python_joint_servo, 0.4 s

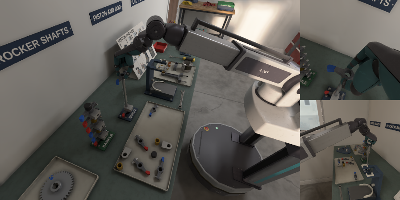R joints -22 107 211 1 -65 31, 778 329 269, 1 36 -93, 100 -4 0, 7, tips 15 27 122, 16 65 122, 7 33 70, -8 29 65, -17 31 57. Torso joints 555. Base. Camera 499 749 624, 22 -66 -72, -93 -36 4
arm.servo_j([-0.380, 1.859, 0.211, 0.024, -1.134, 0.539])
arm.gripper.move(0.007)
arm.move_thumb(0.015, 0.027, 0.122)
arm.move_index(0.016, 0.065, 0.122)
arm.move_middle(0.007, 0.033, 0.070)
arm.move_ring(-0.008, 0.029, 0.065)
arm.move_little(-0.017, 0.031, 0.057)
torso.move(0.555)
base.move(0.000, 0.000, 0.000)

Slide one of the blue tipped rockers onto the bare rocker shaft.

arm.servo_j([-0.384, 1.852, 0.207, 0.021, -1.126, 0.543])
arm.gripper.move(0.000)
arm.move_thumb(0.018, 0.040, 0.118)
arm.move_index(0.017, 0.052, 0.120)
arm.move_ring(-0.009, 0.029, 0.063)
arm.move_little(-0.016, 0.031, 0.057)
